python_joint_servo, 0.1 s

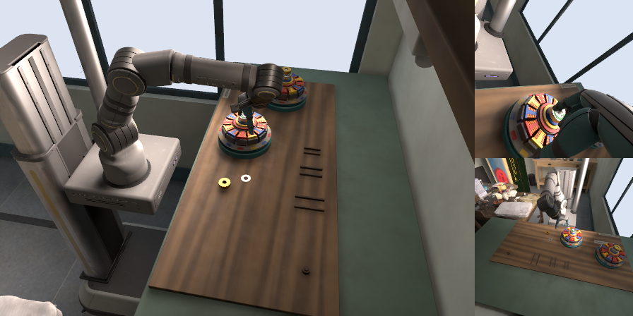R joints 30 22 36 79 21 98 -112, 427 68 157, 0 0 -100, -47 88 0, 51, tips 13 -3 105, 17 84 106, 5 37 74. Torso joints 446. Base. Camera 546 -699 765, -13 71 -69, 98 18 0
arm.servo_j([0.524, 0.383, 0.635, 1.379, 0.371, 1.704, -1.959])
arm.gripper.move(0.051)
arm.move_thumb(0.013, -0.003, 0.105)
arm.move_index(0.017, 0.084, 0.106)
arm.move_middle(0.005, 0.037, 0.074)
torso.move(0.446)
base.move(0.000, 0.000, 0.000)

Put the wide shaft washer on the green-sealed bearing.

arm.gripper.move(0.060)
arm.move_thumb(0.013, -0.010, 0.104)
arm.move_index(0.013, 0.089, 0.104)
arm.move_middle(0.005, 0.036, 0.065)
